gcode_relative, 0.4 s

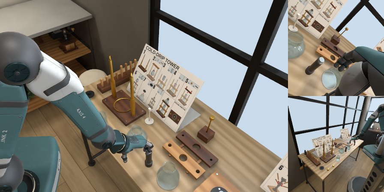R 409 182 191, 0 0 -100, 90 43 0, 72, tips 15 3 125, 21 90 126, 4 90 125. Base. Camera 416 -320 993, 3 72 -70, 100 -5 0

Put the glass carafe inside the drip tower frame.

G91 G1 X-0.1 Y0.6 Z0.1 A0.0 B0.0 C0.0 S72.0
M100 (base) -17.0 0.9 -6.4
